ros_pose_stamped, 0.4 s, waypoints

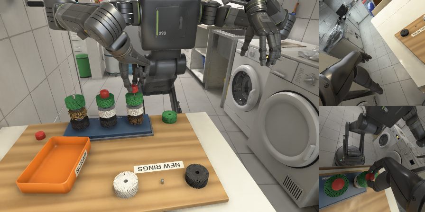R 464 -221 178, -1 1 -100, -76 65 1, 20, tips 14 29 124, 24 64 126, 5 64 125, -10 42 56, -22 42 51. L 481 184 259, 0 0 -100, -100 0 0, 96, tips 15 12 123, 21 -106 124, 4 -106 125, -13 -107 122, -28 -104 102. Base. Camera 1025 -252 421, -85 18 -49, 20 98 1
right_pose: {position: {x: 0.4644, y: -0.2210, z: 0.1780}, orientation: {x: 0.419, y: -0.908, z: -0.004, w: 0.002}}
right_gripper: {position: 0.0198}
right_thumb: {thumb_x: 0.0138, thumb_y: 0.0294, thumb_z: 0.1241}
right_index: {index_x: 0.0241, index_y: 0.0641, index_z: 0.1257}
right_middle: {middle_x: 0.0054, middle_y: 0.0643, middle_z: 0.1251}
right_ring: {ring_x: -0.0103, ring_y: 0.0419, ring_z: 0.0560}
right_little: {little_x: -0.0218, little_y: 0.0416, little_z: 0.0509}
left_pose: {position: {x: 0.4813, y: 0.1841, z: 0.2589}, orientation: {x: 0.707, y: -0.707, z: -0.001, w: 0.000}}
left_gripper: {position: 0.0960}
left_thumb: {thumb_x: 0.0151, thumb_y: 0.0120, thumb_z: 0.1231}
left_index: {index_x: 0.0211, index_y: -0.1057, index_z: 0.1242}
left_middle: {middle_x: 0.0040, middle_y: -0.1062, middle_z: 0.1253}
left_ring: {ring_x: -0.0125, ring_y: -0.1069, ring_z: 0.1215}
left_little: {little_x: -0.0281, little_y: -0.1044, little_z: 0.1022}
base: {forward: 0.0000, left: 0.0000, turn_left: 0.000}

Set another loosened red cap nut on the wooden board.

right_pose: {position: {x: 0.5017, y: -0.2114, z: 0.1825}, orientation: {x: 0.255, y: -0.967, z: -0.001, w: -0.001}}
right_gripper: {position: 0.0050}
right_thumb: {thumb_x: 0.0159, thumb_y: 0.0445, thumb_z: 0.1193}
right_index: {index_x: 0.0226, index_y: 0.0558, index_z: 0.1234}
right_middle: {middle_x: 0.0062, middle_y: 0.0568, middle_z: 0.1222}
right_ring: {ring_x: -0.0101, ring_y: 0.0418, ring_z: 0.0566}
right_little: {little_x: -0.0213, little_y: 0.0416, little_z: 0.0507}
left_pose: {position: {x: 0.4810, y: 0.1843, z: 0.2591}, orientation: {x: 0.707, y: -0.707, z: -0.001, w: 0.000}}
base: {forward: 0.0000, left: -0.0001, turn_left: 0.000}
